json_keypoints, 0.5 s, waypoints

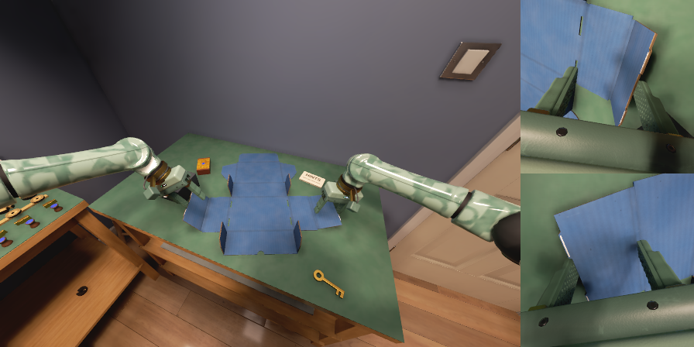R 527 -250 23, 1 22 -97, -1 97 22, 67. L 532 211 91, 0 -48 -88, 0 88 -48, 67. Base. Camera 164 -2 540, 74 -2 -68, -2 -100 0
{"right": {"points": [526.0, -276.4, 139.8, 527.4, -292.1, 13.1, 527.0, -207.0, 32.6]}, "left": {"points": [531.8, 269.3, 196.4, 531.5, 249.3, 70.4, 531.7, 173.4, 112.2]}, "base": [0.0, 0.0, 0.000]}

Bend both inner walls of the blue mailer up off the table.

{"right": {"points": [526.5, -274.3, 139.2, 527.7, -288.3, 12.5, 527.1, -204.4, 32.6]}, "left": {"points": [531.2, 271.6, 145.5, 531.2, 284.2, 18.6, 531.5, 200.4, 39.8]}, "base": [0.0, 0.2, 0.000]}
